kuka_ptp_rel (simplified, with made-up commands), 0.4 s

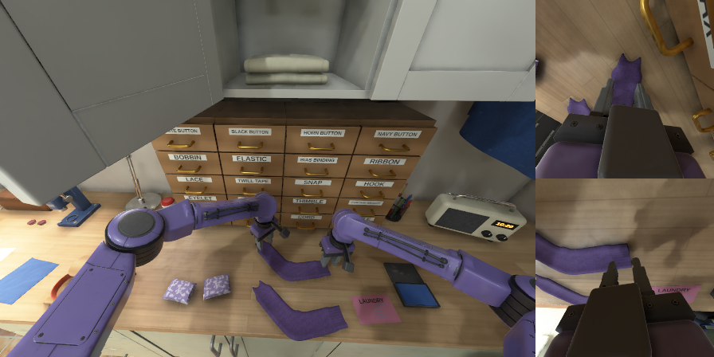R joints 69 60 98 110 -71 -97 74, 463 -236 833, -1 7 -100, 8 -99 -7, 29. L joints 94 6 66 68 -53 -83 121, 548 -6 834, -1 0 -100, 63 -78 -1, 38. Torso joints 729. Base. Head -2 37. Camera 138 -4 1460, 80 -3 -60, -4 -100 0

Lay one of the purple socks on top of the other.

R: PTP_REL {A1 -0.23, A2 -0.05, A3 -0.09, A4 -0.23, A5 -0.31, A6 0.36, A7 -0.31}
L: PTP_REL {A1 -0.33, A2 -0.25, A3 -0.17, A4 -0.38, A5 -0.19, A6 0.29, A7 -0.19}
